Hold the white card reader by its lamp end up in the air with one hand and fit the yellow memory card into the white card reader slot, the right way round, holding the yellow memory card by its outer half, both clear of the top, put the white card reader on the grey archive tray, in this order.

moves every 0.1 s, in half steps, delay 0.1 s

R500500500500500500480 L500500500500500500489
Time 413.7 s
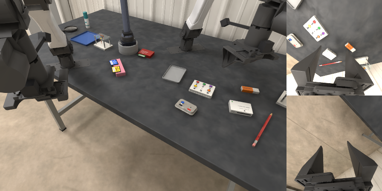C544 R438583336501600499596500529075 L580586379500600500596500529075

R505500504498496499500 L502502499500506500500
R515500513497490497500 L503504497501512498500
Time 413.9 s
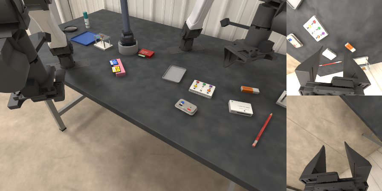C544 R438583336501600499596500529055 L580586379500600500596500529064

R528498520495484495500 L505504495501522496500
R540496528494478492500 L508506494502532494500
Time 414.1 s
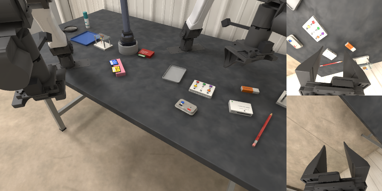C544 R440583338502600498594499534055 L581586379501600501598499522064

R547496534492472492500 L508506492502540494500
R547496538490470491500 L509506490502540492500
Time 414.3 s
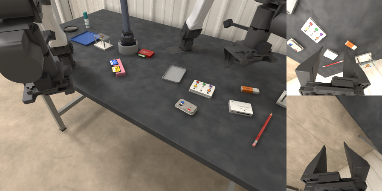C544 R445583341505600496591497542055 L581587378503600501600497509064

R544498537490470491500 L509504490502540492500
R542500537491470489500 L509504490502540492500
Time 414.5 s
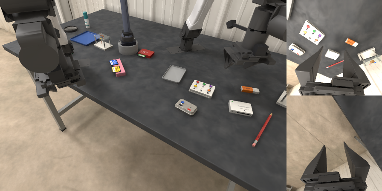C544 R448582344508599494588496548055 L582587378505600502600495500064

R539500538491470489500 L508504488502542494500
R537502544493470490500 L508504486504542495500
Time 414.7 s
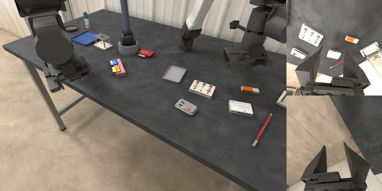C544 R453582349513599492581494559055 L583588377508600501598493483064

R537502546492472492500 L508504486504540493500
R536502548492472492500 L508504486504540493500
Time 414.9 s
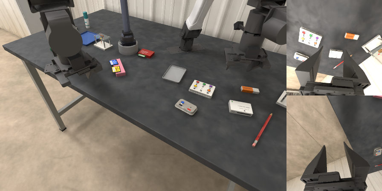C544 R455582352516598491576493564055 L583588376509600502596492473064

R534502547491470489500 L509502484504540493500
R531506546493470490500 L507502483504540493500
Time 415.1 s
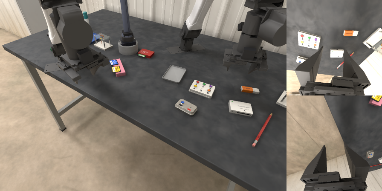C544 R460583358521597490568493573055 L584588374512599502590490457064

R527508545493470490500 L505504481504540493500
R524508546493470490500 L506506479506540493500
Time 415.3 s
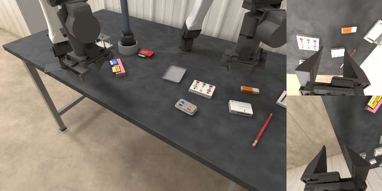C544 R462583362525596490561493579055 L585588372515599501583488446064

R522506546491470489500 L504508478506540493500
R520506547491470489500 L504510478506540493500
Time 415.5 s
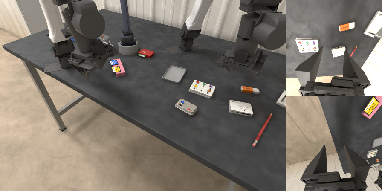C544 R464584367529595490553493585055 L585589370517599501575488435064

R520506547493470488500 L502510478506540493500
R519508549493470488500 L502512480506540493500
